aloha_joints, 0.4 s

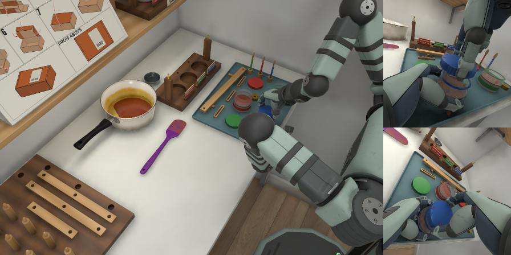R joints 141 11 50 137 68 3 52, 409 -156 90, -1 -2 -100, 86 -51 0, 56, tips 12 4 104, 20 72 105, 5 72 105, -8 36 47. L joints 106 -10 26 114 -44 58 2, 408 -159 27, 0 -92 -40, -100 0 -1, 62, tips 13 -3 105, 20 -77 106, 5 -78 105, -9 -34 55. Torso joints 697. Base. Camera 222 718 971, 32 -57 -76, -85 -52 3
[1.846, -0.175, 0.445, 1.982, -0.768, 1.005, 0.034, 0.77, 0.013, -0.003, 0.105, 0.020, -0.077, 0.106, 0.005, -0.078, 0.105, -0.009, -0.034, 0.055, 2.455, 0.190, 0.873, 2.383, 1.191, 0.057, 0.906, 0.69, 0.012, 0.004, 0.104, 0.020, 0.072, 0.105, 0.005, 0.072, 0.105, -0.008, 0.036, 0.047, 0.697, 0.000, 0.000, 0.000]

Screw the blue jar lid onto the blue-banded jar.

[1.846, -0.175, 0.445, 1.982, -0.768, 1.005, 0.034, 0.56, 0.016, -0.044, 0.095, 0.019, -0.056, 0.105, 0.004, -0.057, 0.102, -0.009, -0.034, 0.052, 2.455, 0.190, 0.873, 2.383, 1.191, 0.057, 0.906, 0.51, 0.014, 0.035, 0.099, 0.019, 0.056, 0.104, 0.005, 0.057, 0.102, -0.008, 0.036, 0.047, 0.697, 0.000, 0.000, 0.000]
